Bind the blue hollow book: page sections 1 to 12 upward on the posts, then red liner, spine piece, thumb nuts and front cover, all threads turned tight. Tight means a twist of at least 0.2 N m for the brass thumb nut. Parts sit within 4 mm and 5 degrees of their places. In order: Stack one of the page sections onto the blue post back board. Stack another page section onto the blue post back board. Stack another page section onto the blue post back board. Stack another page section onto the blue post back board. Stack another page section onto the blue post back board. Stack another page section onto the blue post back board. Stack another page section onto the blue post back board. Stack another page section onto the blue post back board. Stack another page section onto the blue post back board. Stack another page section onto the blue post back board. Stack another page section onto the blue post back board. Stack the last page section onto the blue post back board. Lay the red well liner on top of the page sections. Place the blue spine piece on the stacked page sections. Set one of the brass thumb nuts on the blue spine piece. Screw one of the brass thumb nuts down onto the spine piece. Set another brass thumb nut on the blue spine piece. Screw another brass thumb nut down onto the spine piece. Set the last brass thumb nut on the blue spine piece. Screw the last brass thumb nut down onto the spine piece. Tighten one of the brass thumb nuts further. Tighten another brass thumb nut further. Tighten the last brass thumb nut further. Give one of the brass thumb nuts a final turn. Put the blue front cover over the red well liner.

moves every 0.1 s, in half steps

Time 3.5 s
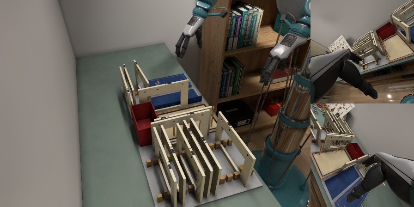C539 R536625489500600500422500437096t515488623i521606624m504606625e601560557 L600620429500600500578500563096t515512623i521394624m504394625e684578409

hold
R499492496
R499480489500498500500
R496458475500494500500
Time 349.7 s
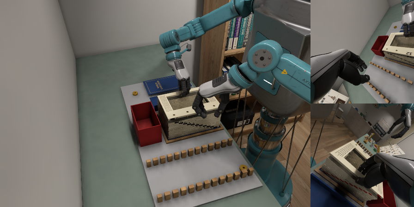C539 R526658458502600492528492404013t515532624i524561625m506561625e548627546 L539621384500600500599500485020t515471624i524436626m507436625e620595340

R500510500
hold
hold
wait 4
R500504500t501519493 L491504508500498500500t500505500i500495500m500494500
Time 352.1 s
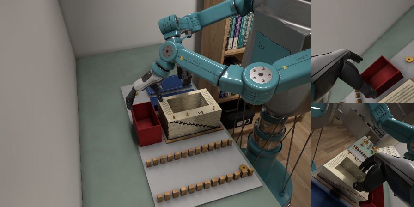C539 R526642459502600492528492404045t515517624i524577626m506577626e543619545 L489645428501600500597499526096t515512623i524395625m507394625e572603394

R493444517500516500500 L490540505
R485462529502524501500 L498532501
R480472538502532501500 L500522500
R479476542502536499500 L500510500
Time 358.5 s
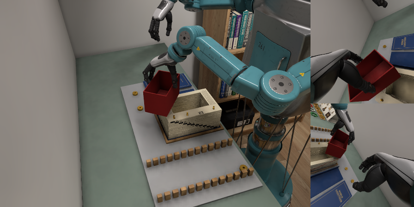C539 R507611497500600500424500435045t515517624i524577626m506577626e548600570 L506629437499600500591501459084t515502625i524401626m507404625e577601377

L536498513501538498500
L535498515500538500500e509500484
L536500513500538500500
L536498511501538498500
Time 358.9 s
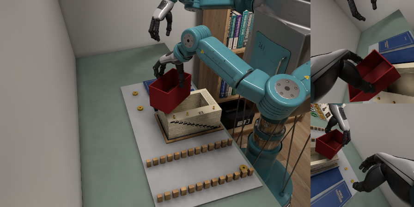C539 R507611497500600500424500435045t515517624i524577626m506577626e548600570 L514629440499600500576501435084t515502625i524401626m507404625e579601374

L536498513501538498500
L536498513500538500500
L536498513500538500500
L538498514501538498500
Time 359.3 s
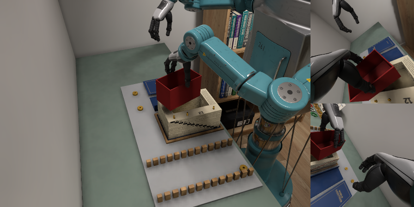C539 R507611497500600500424500435045t515517624i524577626m506577626e548600570 L521629442499600500558501418084t515502625i524401626m507404625e580603372

L538500514501538498500
L534500512500536500500
L530506511500532500500
L524514509499526498500
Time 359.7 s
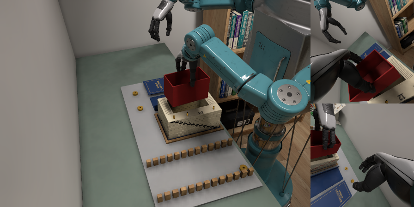C539 R507611497500600500424500435045t515517624i524577626m506577626e548600570 L529630445499600500532500405084t515502625i524401626m507404625e581604373

L515526507499516498500t499491500m500508500
L505534504
L502530501500502500500
L501516498t499490501i500503501m500509500
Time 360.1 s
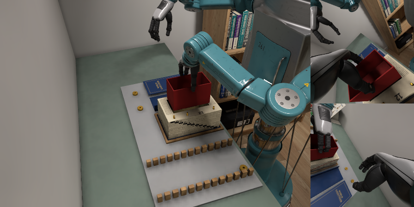C539 R507611497500600500424500435045t515517624i524577626m506577626e548600570 L530635446500600500527500404084t515502625i524401626m507404625e581607373

L500506500
hold
hold
hold
hold
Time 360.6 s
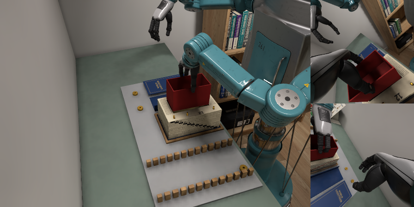C539 R507611497500600500424500435045t515517624i524577626m506577626e548600570 L530636446500600500527500404084t514502625i524402627m507405625e582608373

L500498500502500499500
L498498499504498495500
L497500497504498493500
L494500498505500491500t501489501
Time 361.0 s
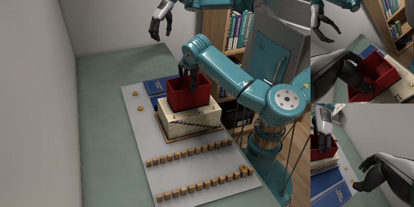C539 R507611497500600500424500435045t515517624i524577626m506577626e548600570 L530636445504600502528501404084t514502625i524402627m507405625e582608373

L496500499504500493500
L498504499502500494500
L499506498
L498508499500500500500
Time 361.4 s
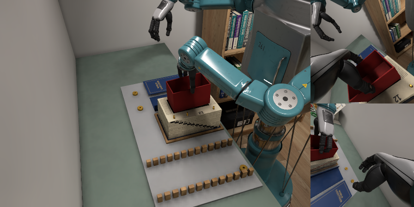C539 R507611497500600500424500435045t515517624i524577626m506577626e548600570 L529637445507600504528502404084t515502625i524402627m507405625e581609375

L496506499
L496502499
L498502499499500502500
L502502501499500504500
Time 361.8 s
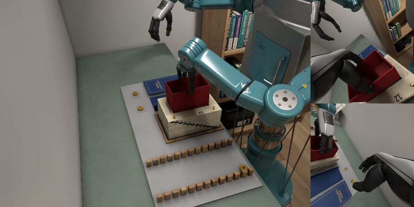C539 R507611497500600500424500435045t515517624i524577626m506577626e548600570 L529638445506600503528502404084t515502625i524402627m507405625e581609375

L506504502498500506500
L508504502498500508500
L506504502
L504504501
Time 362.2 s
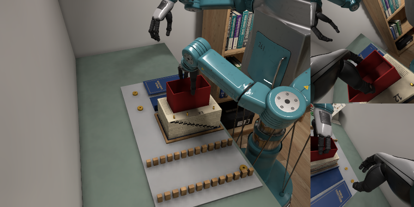C539 R507611497500600500424500435045t515517624i524577626m506577626e548600570 L530639445502600502528502404084t515502625i524402627m507405625e582610373

L502504501
L500506500
L500512500
L500518500
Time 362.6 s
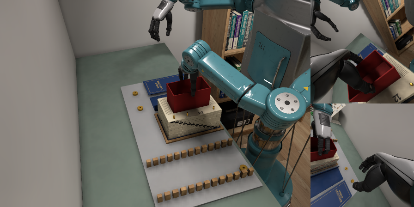C539 R507611497500600500424500435045t515517624i524577626m506577626e548600570 L530641445502600502528502404084t515502625i524402627m507405625e583611373

L500516500
L500510500e501498496
hold
hold
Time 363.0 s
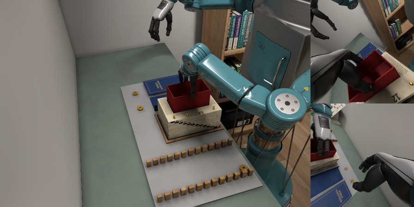C539 R507611497500600500424500435045t515517624i524577626m506577626e548600570 L530643445502600502528502404084t515502625i524402627m507405625e583611373

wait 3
L500500500
L498504499
L498512499
L500520500
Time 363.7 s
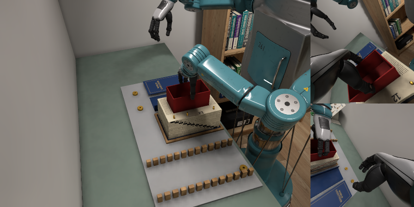C539 R507611497500600500424500435045t515517624i524577626m506577626e548600570 L530645445502600502528502404084t515502625i524402627m507405625e583612373

L500528500
L500534500
L500536500
L502538501
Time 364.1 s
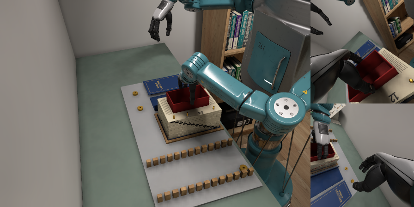C539 R507611497500600500424500435045t515517624i524577626m506577626e548600570 L530652445502600502528502404084t515502625i524402627m507405625e584615373

L502534501
L500528500
L500518500
L500508500
